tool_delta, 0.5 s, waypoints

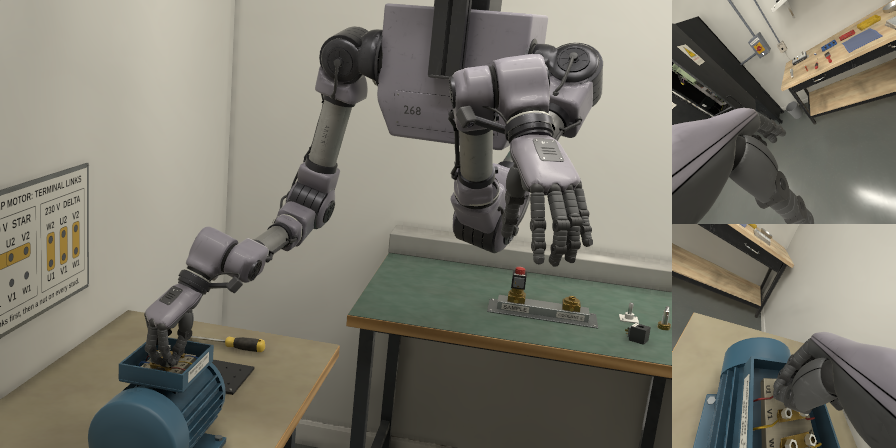R -260 670 1455, 1 100 0, -70 1 -72, 0, tips 16 42 123, 21 49 123, 5 58 126, -12 43 56, -28 40 51. L 271 283 1053, 0 100 0, -24 0 97, 96, tips 15 12 123, 26 -105 124, 5 -106 125, -16 -106 122, -40 -102 103. Base. Camera 883, 2 26 97, 100 -7 0

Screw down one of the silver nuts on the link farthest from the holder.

R498504500499499607500t499511496i500501501m500489495r500500500l500500500 L500500501500500500500 B500500500
